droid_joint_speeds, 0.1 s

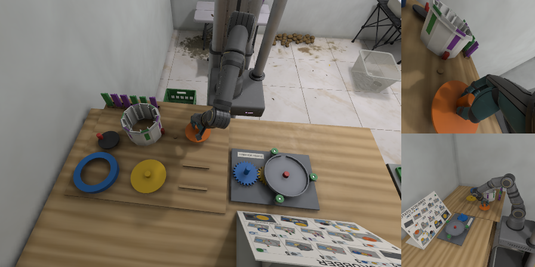R joints 1 17 -9 109 -25 81 140, 361 -136 898, 0 -1 -100, -77 -64 1, 16, tips 13 22 104, 20 52 105, 5 51 105. Torso joints 479. Base. Camera 830 -87 1621, -53 -4 -85, -8 100 0

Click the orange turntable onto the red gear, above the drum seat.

[-0.33, -0.05, 0.25, -0.15, -0.08, 0.16, -0.10, 0.97, 0.000, 0.000, 0.000, 0.000, 0.000, 0.000, 0.000, 0.000, 0.000, 0.000, 0.000, 0.000, 0.00]
